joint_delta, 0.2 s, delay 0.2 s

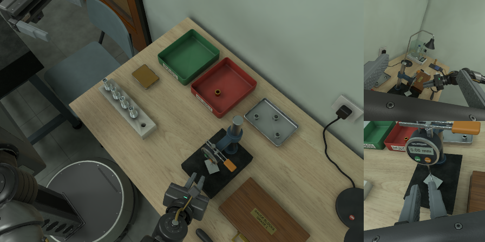R joints 91 106 -100 123 -29 4 -99, 436 -499 188, 74 35 -57, 42 -91 0, 14. L joints 100 15 -45 129 -63 -27 -41, 405 -97 556, 37 -93 -7, -92 -37 9, 110. Torso joints 805. Camera 304 -660 1063, 23 34 -91, 75 -66 -6

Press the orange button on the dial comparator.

R505589577461418624458566 L498500499503500497500500 T503
